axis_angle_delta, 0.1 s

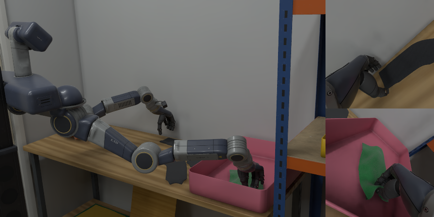R 530 -637 836, 5 1 -100, 97 22 6, 2, tips 9 34 124, 21 49 125, 1 53 127, -13 47 122, -28 88 110. L 725 -11 868, 0 0 -100, -100 -2 0, 64, tips 15 -7 125, 21 -86 125, 4 -86 126, -13 -86 122, -28 -89 109. Base. Camera -558 -1392 1522, 65 71 -28, 73 -69 -5

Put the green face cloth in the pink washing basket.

right position: 0.0 0.0 0.0; rotation: 0.10 0.87 -0.49 0.1; gripper: 0.0; thumb: 1.0 3.7 -1.8; index: -0.2 -1.9 -1.0; middle: 0.4 -1.3 -0.7; ring: 0.0 0.2 0.0; little: 0.0 0.1 0.0
left thumb: 0.0 0.0 0.0; index: 0.0 0.0 0.0; middle: 0.0 0.0 0.0; ring: 0.0 0.0 0.0; little: 0.0 0.0 0.0
